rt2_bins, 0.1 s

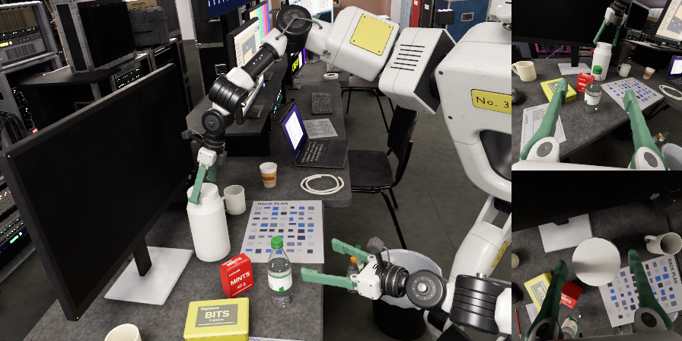R 641 -649 251, 21 -28 -94, -79 -61 0, 124. L 575 -185 219, 21 -96 -17, -98 -22 0, 115. Camera 1073 339 833, -48 -75 -45, -81 58 -9

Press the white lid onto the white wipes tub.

0 124 133 138 128 128 128 0 128 128 128 128 128 128 18
